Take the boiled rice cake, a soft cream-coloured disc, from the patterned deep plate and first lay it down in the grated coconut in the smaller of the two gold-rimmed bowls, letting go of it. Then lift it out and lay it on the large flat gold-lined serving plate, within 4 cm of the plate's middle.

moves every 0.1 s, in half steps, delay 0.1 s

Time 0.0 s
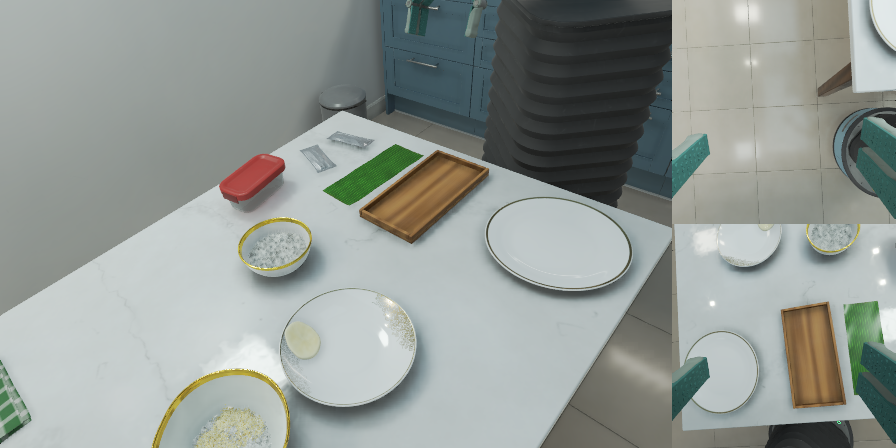C541 R533576461477590463439516578120e502525523 L683611402479595478432502573120e691584468

hold
R499500498499502498500
R499498492496508495500
R498496481489518490500
R498494470483530481500
R497492458476542471500
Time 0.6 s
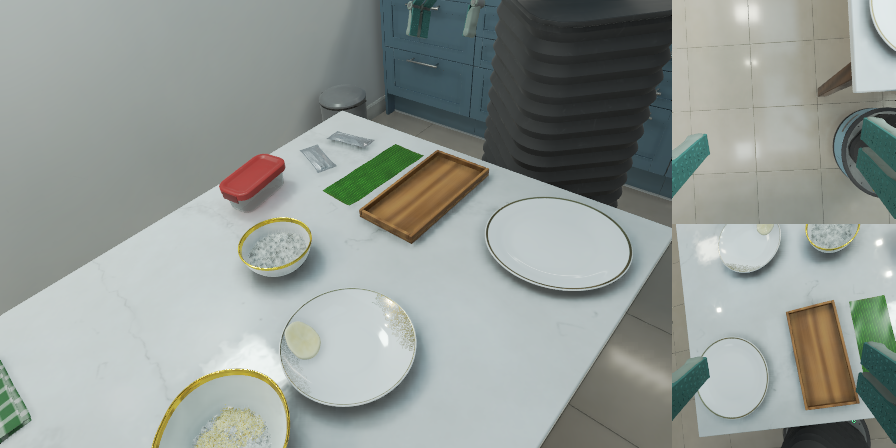C541 R532576458479589460448524582120e502526523 L683611402479595478432502573120e691584468

R494490446471554463500
R489486435465564456500e495532493
R482484429462574449500e497534493
R477484423459582437500e497550484
R472484421458588429500e499560483
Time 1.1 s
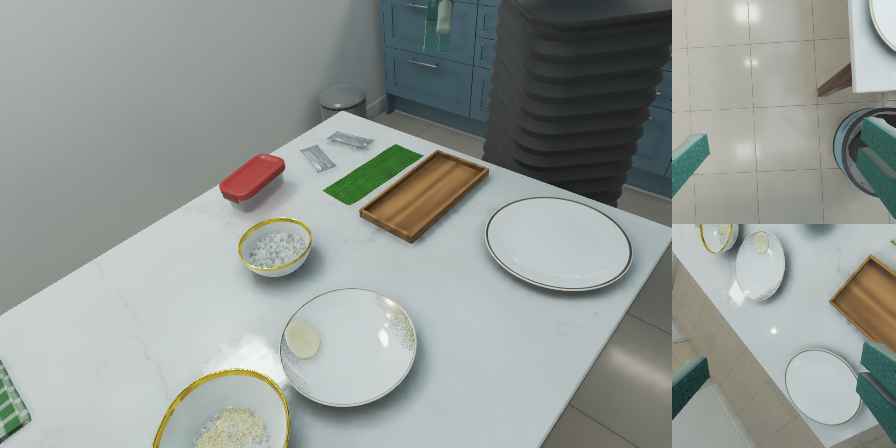C541 R528573442486582445516557581120e501535521 L683611402479595477432502573120e691584468

R463486420457592423500e504560479
R455490422459592417500e506558480
R450496426460592415500e508562479
R446502432461592412500
R444510437462594408500
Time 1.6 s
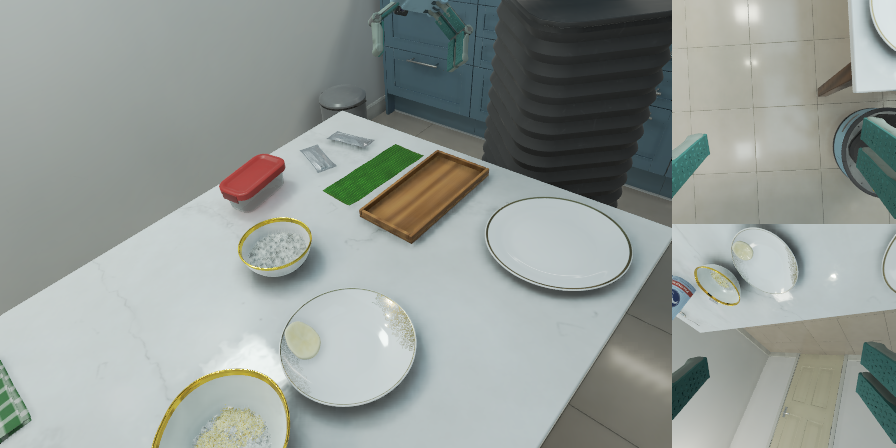C541 R516571421488568428597525508120e502552516 L683611402479595477432502573120e691584468

R445520445465588411500
R446528452466582412500
R448536457467578416500
R454540465470572421500
R463542470473564429500
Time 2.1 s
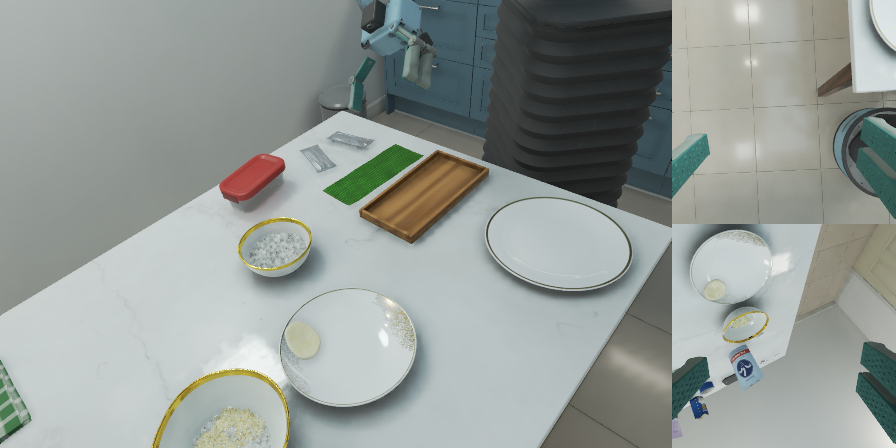C541 R502578408480557421560443444120e507568509 L683611402479595477432502573120e691584468

R470542476476556436500
R477540482480550445500
R481536487485540456500
R487530490487532466500
R490522493490524476500
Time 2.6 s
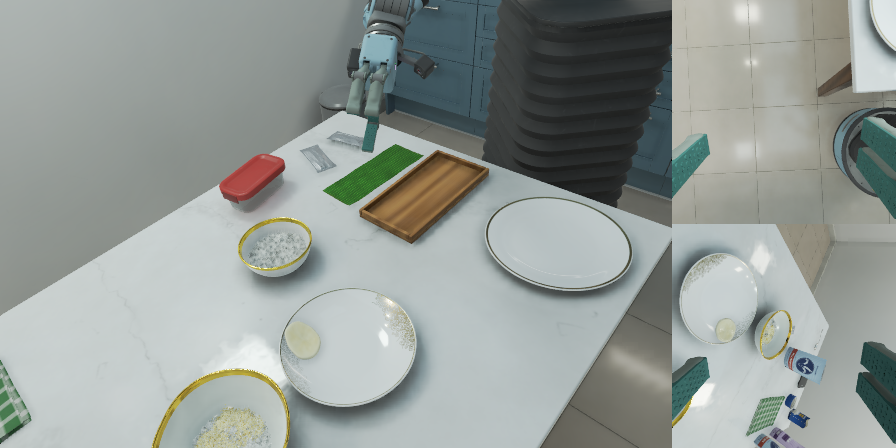C541 R494589402473555421494417444120e513577505 L683611402479595478432502573120e691584468

R497514497494514485500
hold
R500500500
R500498500500500500500
hold
R500500500
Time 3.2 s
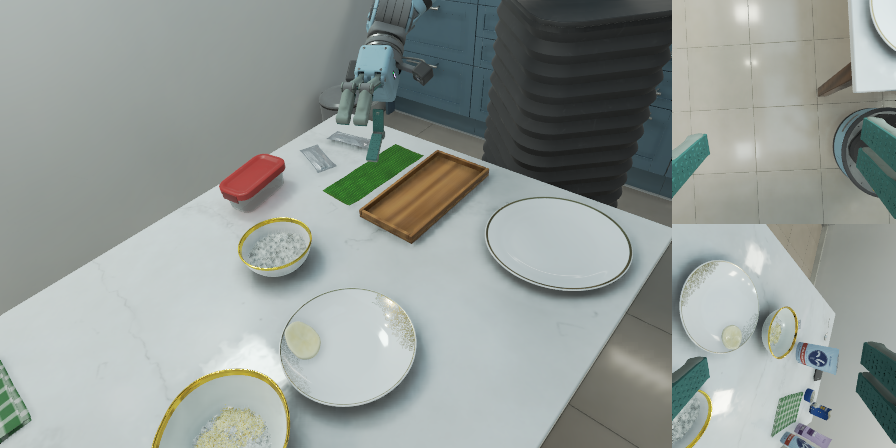C541 R493592402471555421481416449120e515579504 L683611402479595478432502573120e691584468

R500504500 L500504500
R500514500e500514500 L500512500e500514500
R501524502e498526501 L501524502e500526500
R501534502e498536501 L501536502e500538500
R500542500e500542500 L500544500e500542500
R500552500e503548501 L500552500e499546503
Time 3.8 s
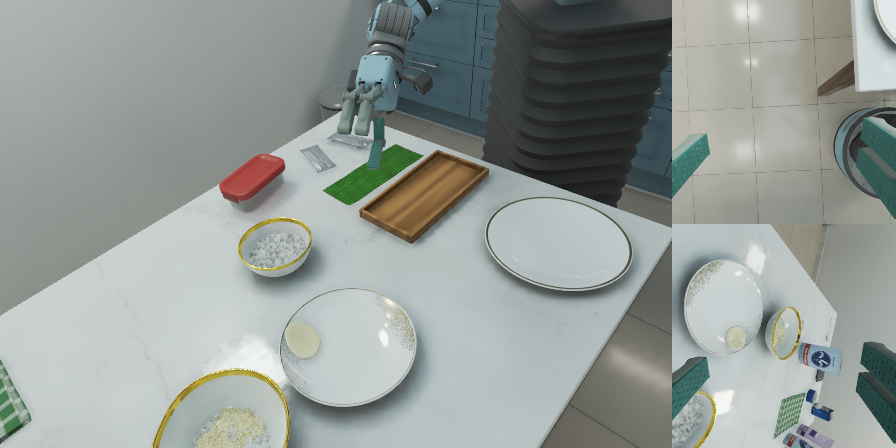C541 R493597402471555421481416449120e515584504 L683617402479595478432502573120e691589469

R500550500e501546502 L500550500e501546502
R500544500e500544500 L500542500e500542500
R500540500e500542500 L500540500e500542500
R500538500e500540500 L500540500e500540500
R500536500e500540500 L500538500e500540500
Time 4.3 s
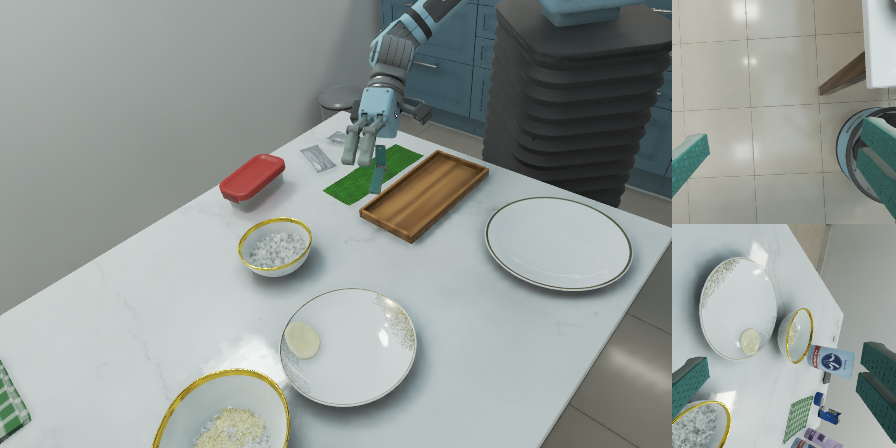C541 R493610402471555421481416449120e515596504 L683629402479595478432502573120e691601469

R500538500e500540500 L500538500e500540500
R500542500e500542500 L500540500e500542500
R501542502e500542500 L500542500e500542500
R501538502e500540500 L500538500e502540499
R500536500e500540500 L501538502e500540500
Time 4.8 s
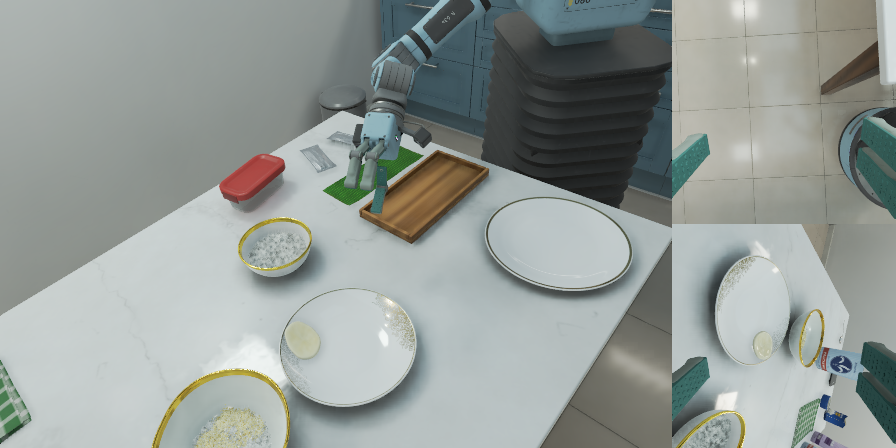C541 R493621402471555421481416449120e515608504 L683641402479595478432502573120e691612469

R500540500e500540500 L503540501e500540500
R500540500e500540500 L502540499e500540500
R500540500e500542500 L500540500e500540500
R500538500e500540500 L500540500e500542500
R501542502e500542500 L500542500e500542500
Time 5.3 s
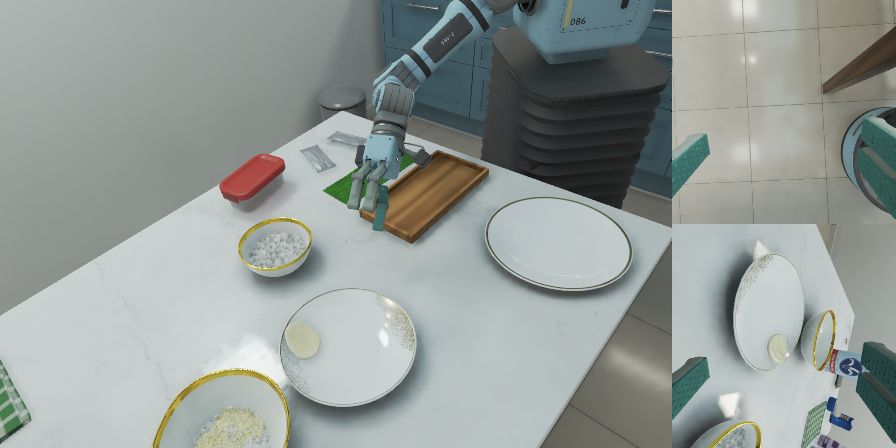C541 R493632402471555421481416449120e515619504 L683652402479595478432502573120e691623469

R502538499e500540500 L500538500e500540500
R500530500e499536498 L500530500e499536498
R500520500e497528499 L500520500e501528497
hold
hold
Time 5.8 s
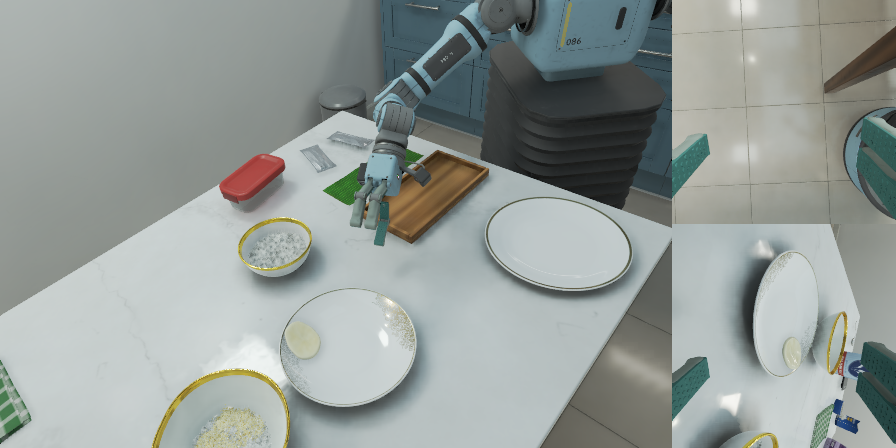C541 R493641402471554421481416449120e515629504 L683661402479595477432502573120e691633468

L501500502
hold
hold
R498518496500500500460
R498532490500500500460
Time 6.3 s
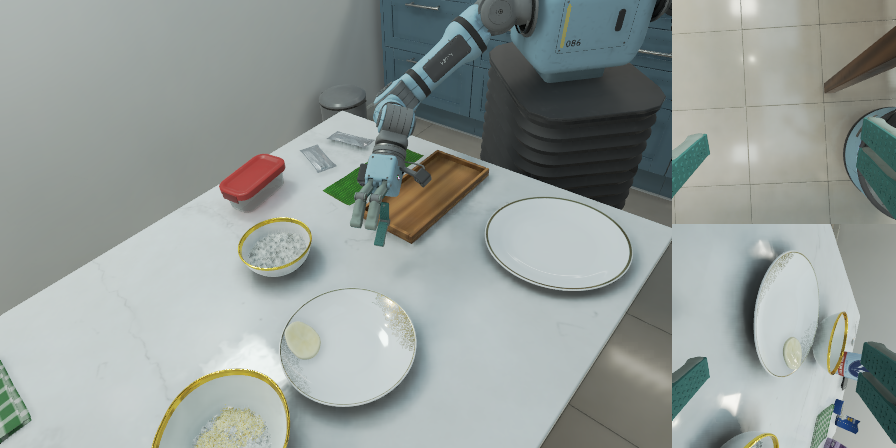C541 R493641402471555421481416449120e515629504 L683661402479595477432502573120e692634468

R496538486500500500460
R496536486500500500460
R497536488500500500460
R497536488500500500460
R496534486500500500464
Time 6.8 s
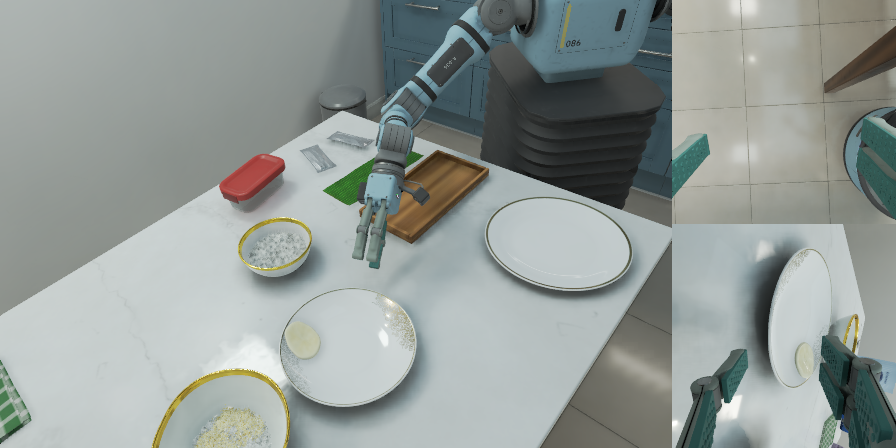C541 R492650398472555421481416449056e519633501 L683661402479595478432502573120e692634468

R495532485
R495526483
R495518483
R494514481
R492514482
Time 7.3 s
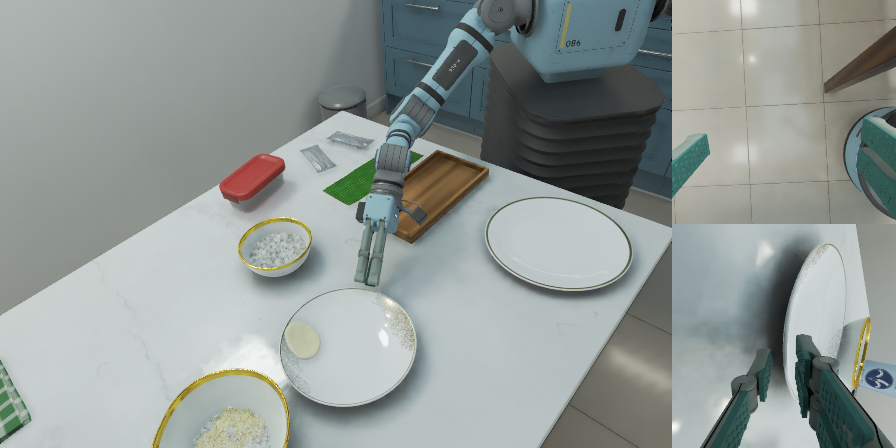C541 R491658394472555421481416448021e523636496 L683661402479595478432502573120e692634468

R494514481
R495512483
R497506488
hold
hold
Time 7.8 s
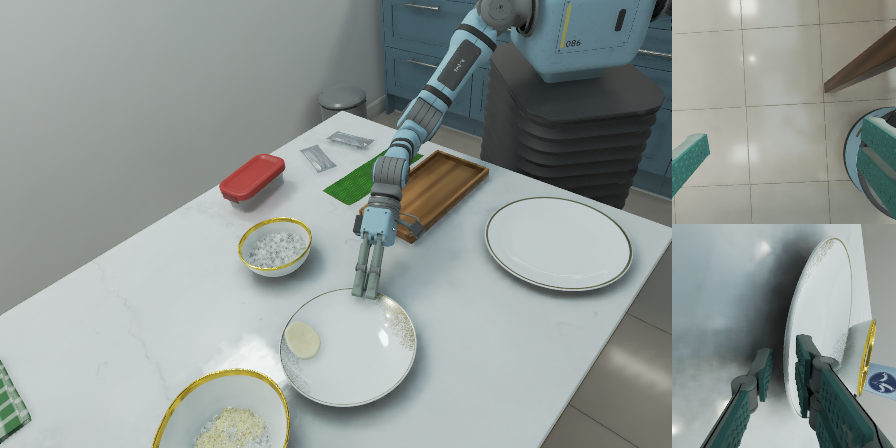C541 R489661389472555421481416448021e527635490 L683661402479595478432502573120e692634468

R498500501498500501479
hold
hold
hold
R501500502
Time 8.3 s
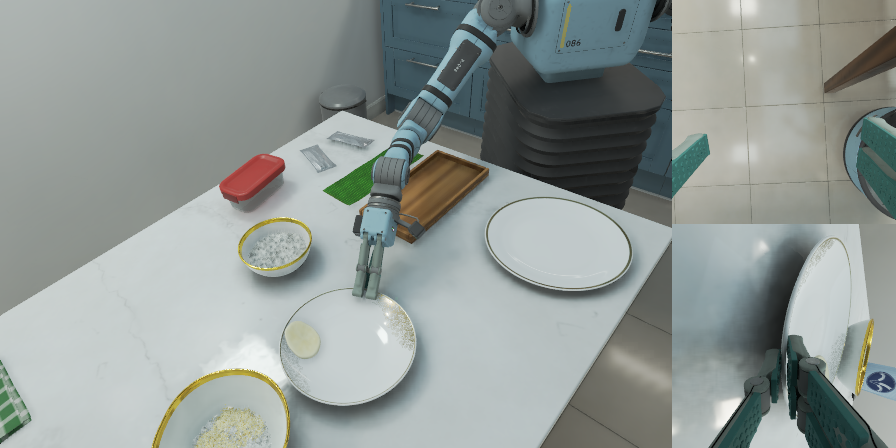C541 R489661389472554421482416449005e527635491 L683661402479595478432502573120e692634468

hold
hold
hold
R501500502500502500500
hold
R500500500500500500500
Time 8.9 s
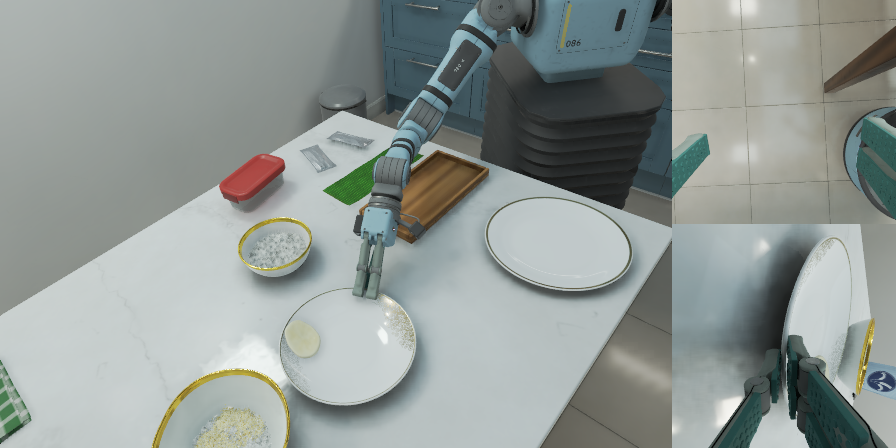C541 R489661389471555421481416449005e527635490 L683661402479595478432502573120e692634468

hold
hold
R505502517
R513500534
R517500543
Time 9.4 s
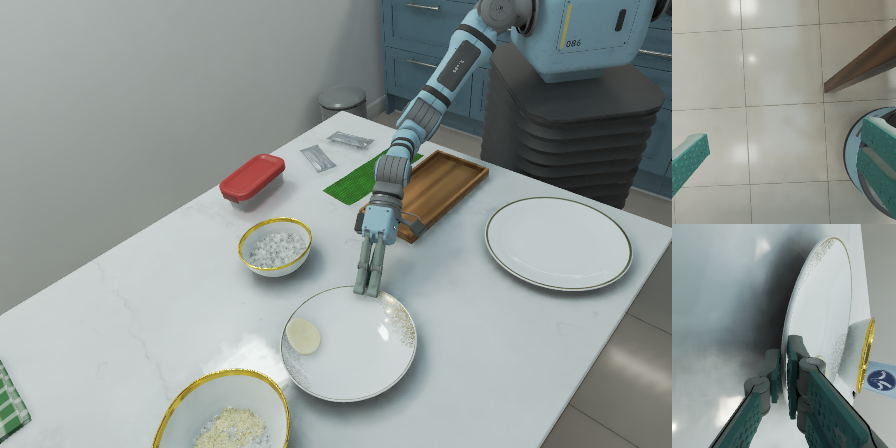C541 R490661391471554421481416449005e526636492 L683661402479595478432502573120e692634468

R520500546
R521500548
R521500548
R520498546
R520498546
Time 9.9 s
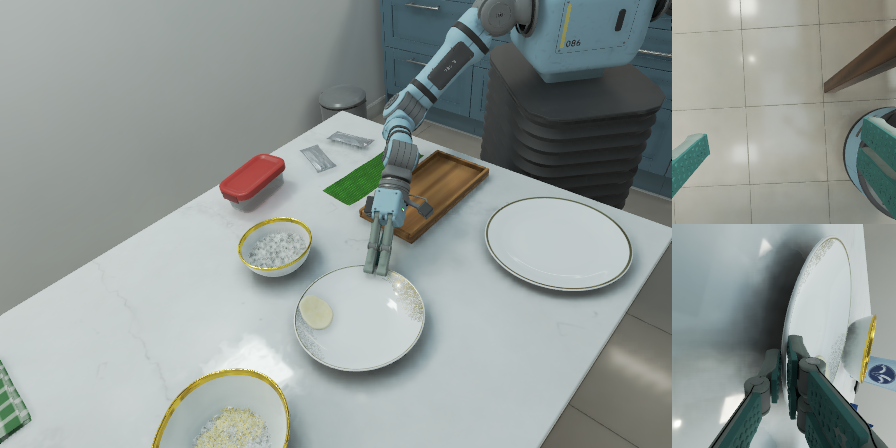C541 R495661404471554421481416449005e520638507 L683661402479595478432502573120e692634468

R520498539
R516500530
R509500516
hold
hold
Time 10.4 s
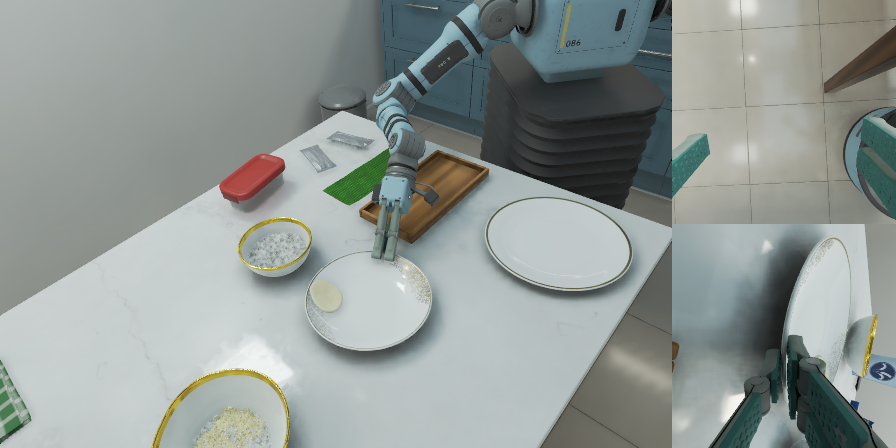C541 R499661412471555421481416449005e514634517 L683661402479595478432502573120e692634468

R500500500500500500515
hold
R500500500
hold
hold
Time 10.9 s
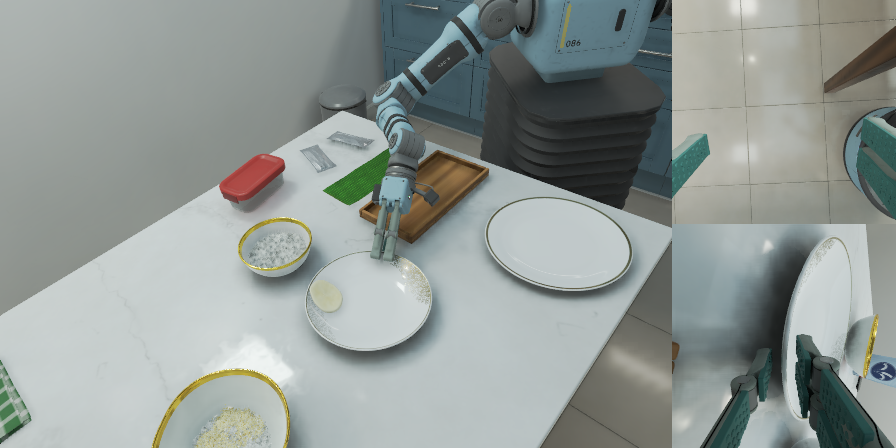C541 R499661412471555422481416448021e514634517 L683661402479595478432502573120e692634468

hold
R502498504
R505490515
R508480527
R510474528499500498500
R508472523498502496503
R505468511497508488500
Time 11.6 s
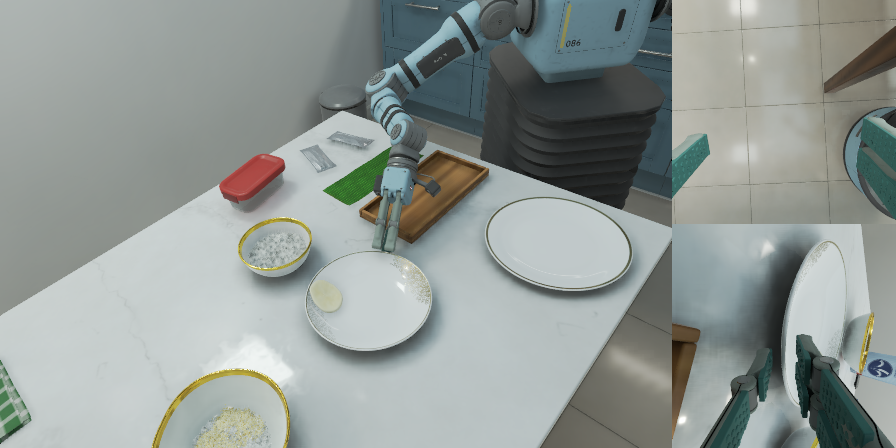C541 R501658416471554421481416449021e509627521 L683661402479595478432502573120e692634468

R500462496497514479505
R492458482498520475500
R484460474495522474500
R483472477494522472500
R484484479494524472504
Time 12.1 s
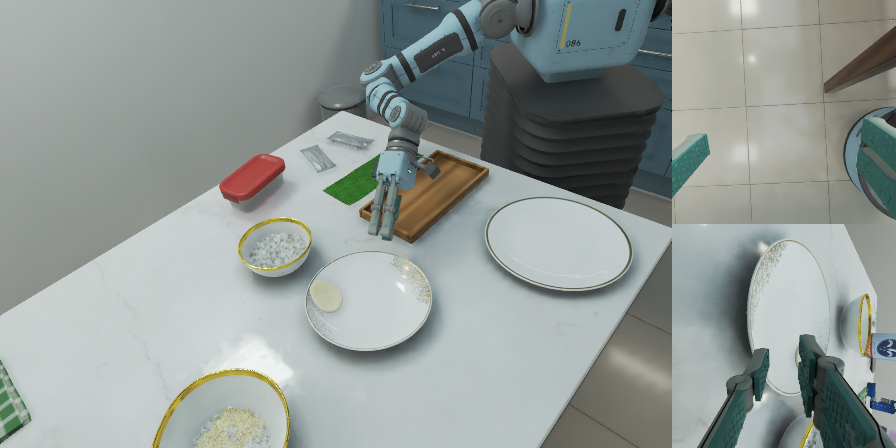C541 R499648415470557424460420456026e507622518 L683661402479595478432502573120e692634468

R482492479494524472500
R480496478492522473500
R476500476492522473500
R473502475495522474504
R472502475495524474500
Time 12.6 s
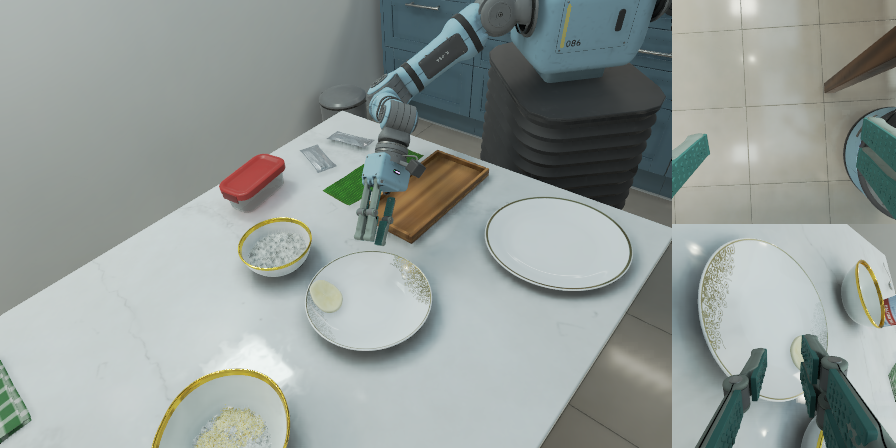C541 R494646409471562427431433471030e512627509 L683661402479595477432502573120e691634468

R471500473493524475500
R473500475493524475500
R471500473494524472504
R471500473495524474500
R472500475495524474500
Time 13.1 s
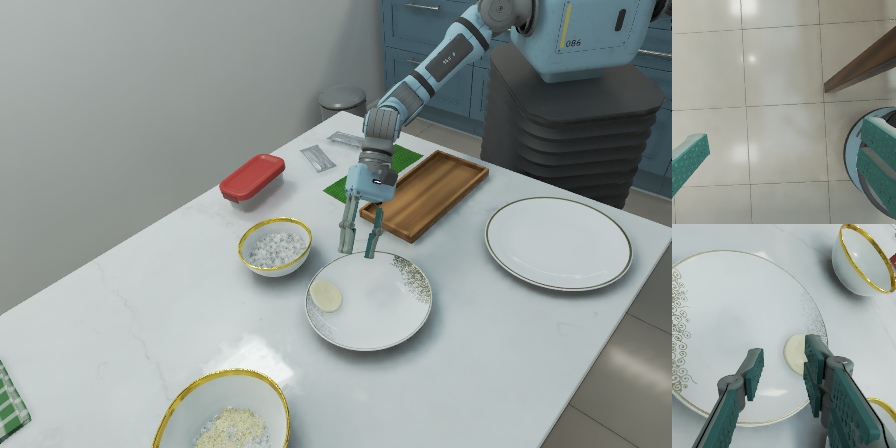C541 R486646401473566430412454491038e517627497 L683661402479595477432502573120e692634468

R472500475493524475500
R471500473493524475503
R474502476494522476500
R479502481496518480500 L500500500
R483500486496514486500
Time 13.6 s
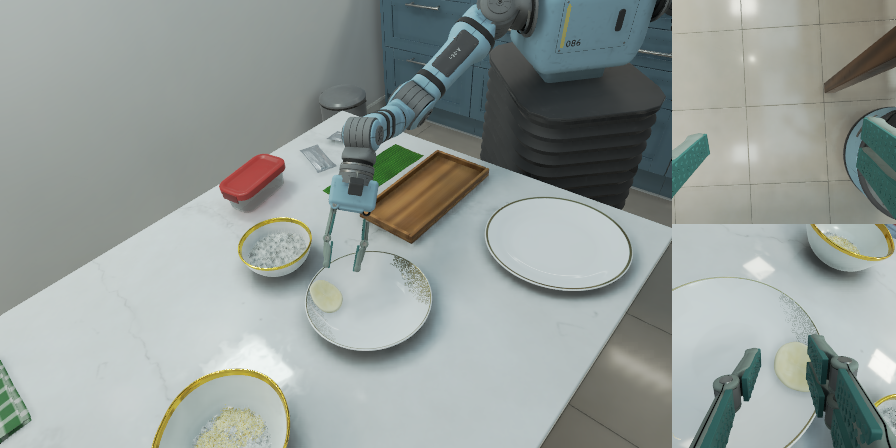C541 R479646394476569432403478512041e521621484 L683661402479595477432502573120e692634468

R488498492499510492500
hold
hold
R498502501
hold
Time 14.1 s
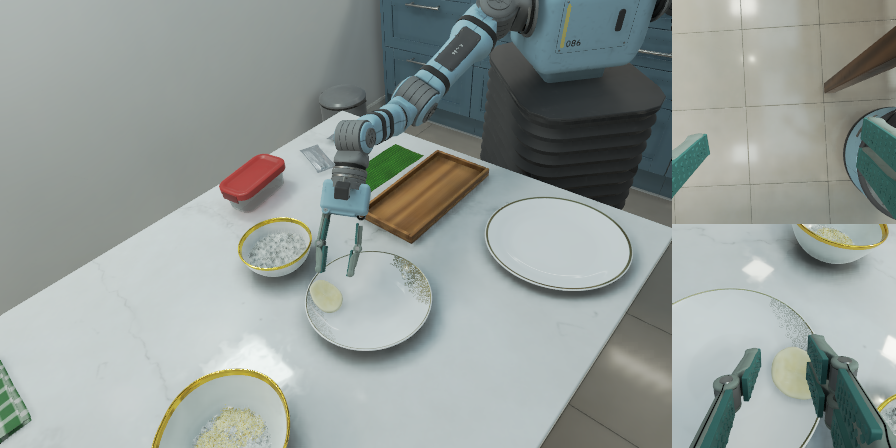C541 R477646392477570433403486519041e523617480 L683661402479595478432502573120e691634468

hold
R499518494
R498534490
R498540490
R496534491
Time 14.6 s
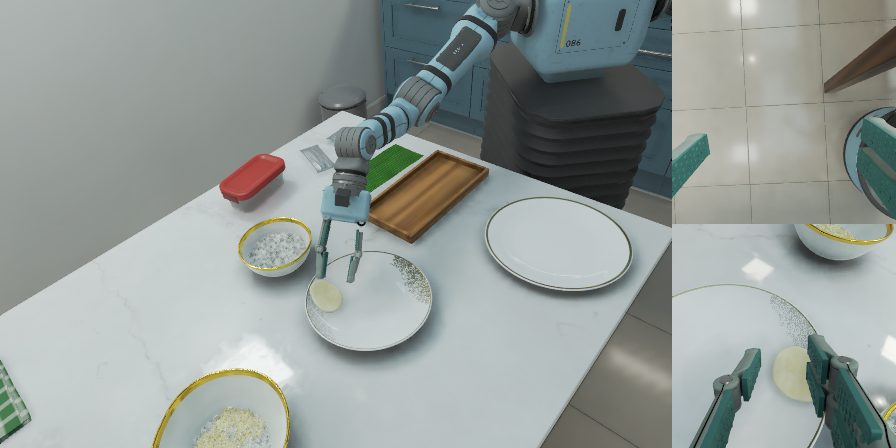C541 R476650391477570433403486519041e524617479 L683661402479595477432502573120e691634468

R498526495
R499518498
R500516500
R500514500
R500510500
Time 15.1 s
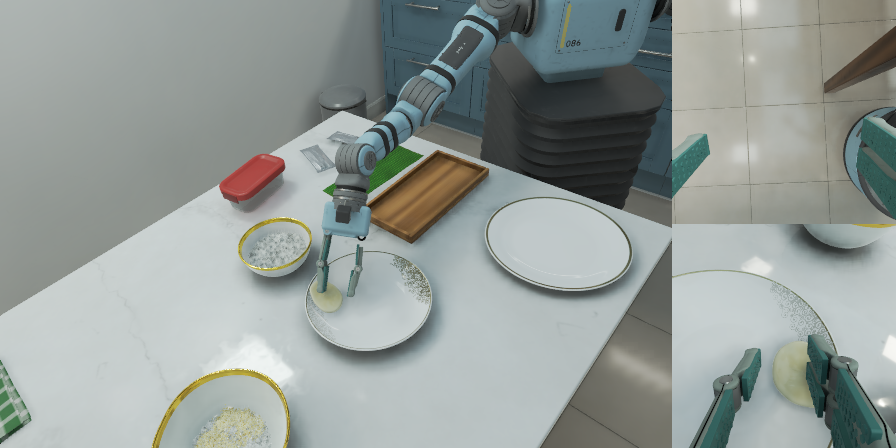C541 R476657390477570432403486519041e526615476 L683661402479595478432502573120e691634468

hold
R507504501500498500500
R514508502500496500500
R518512501500494500500
R522512501500492500500
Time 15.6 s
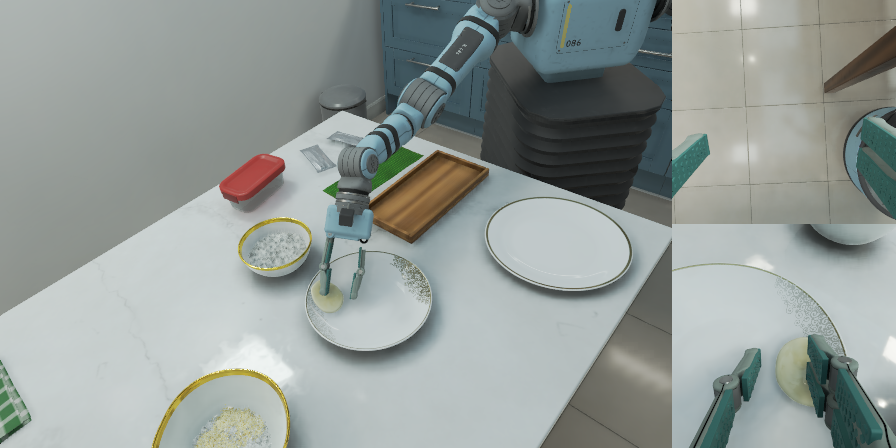C541 R477659390477570432403485517041e526617477 L683661402479595478432502573120e691634468

R525510502500490500500
R527508501499490498500
R529504501499490498500
R529502501499490498500
R527502501501490497500
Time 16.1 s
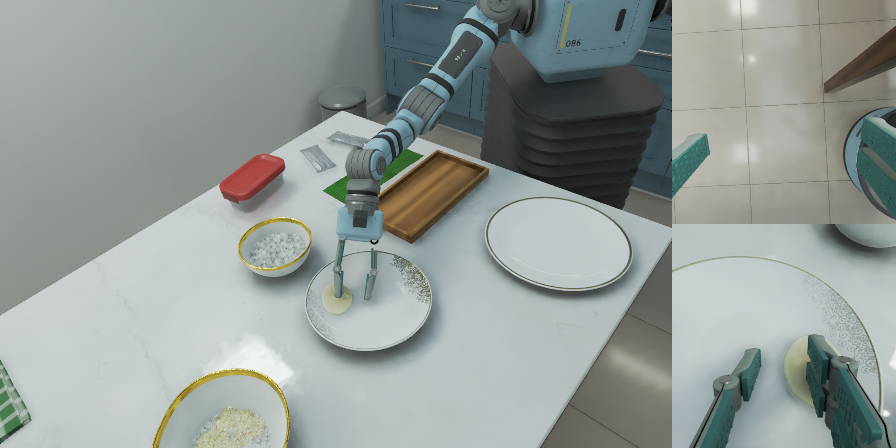C541 R484661390482569430402485510041e526623481 L683661402479595478432502573120e691634468

R527502501502490499500
R527500501500490500500
R522500501499490498500
R515500500
R511500500500496500500
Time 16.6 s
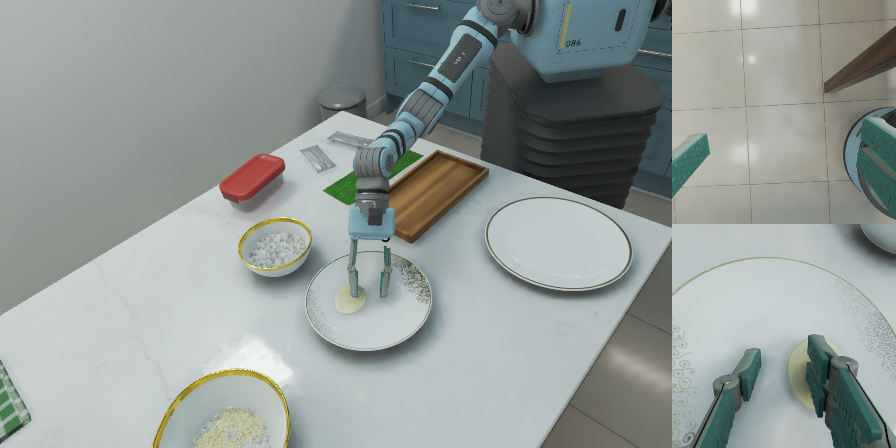C541 R491661390488570429401485501041e526627484 L683661402479595478432502573120e691634468

R507498501500496511500
R504496500500498520500
R502498499500498524500
R502504499500498524500
R500504500500498515500
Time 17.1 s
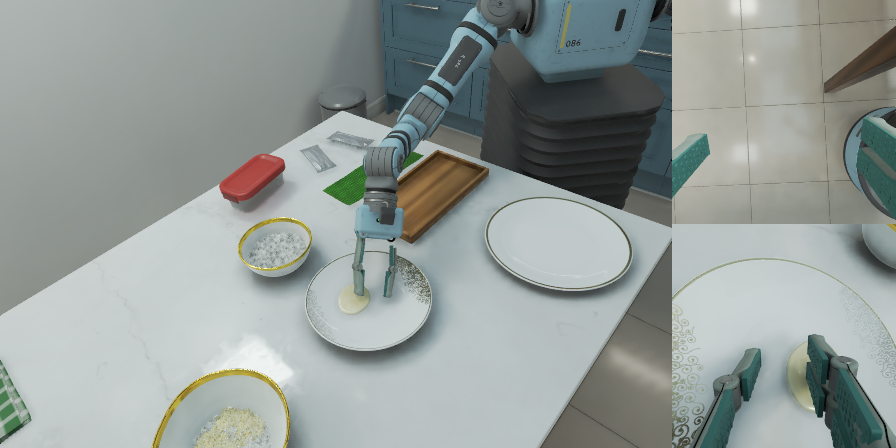C541 R492661390482568429404473498041e527630485 L683661402479595478432502573120e691634468

hold
hold
R496498502
R492492501
R484492503
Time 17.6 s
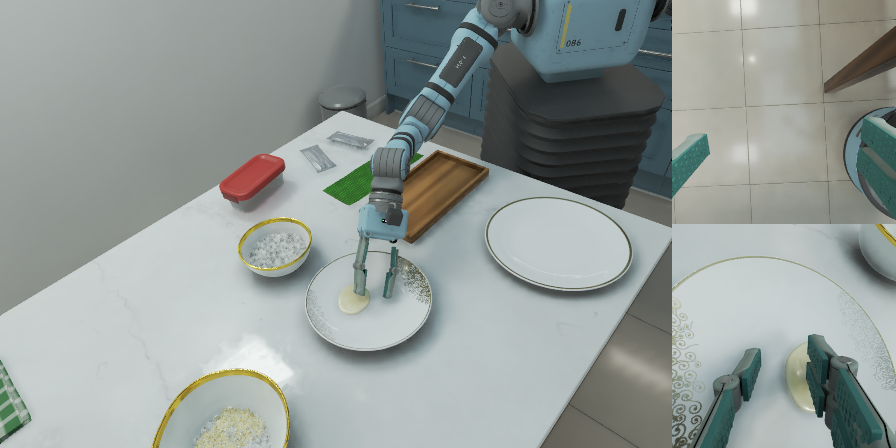C541 R492661390478567429406467498041e527631486 L683661402479595478432502573120e691634468

R479496507
R485496506
hold
R500500500
hold
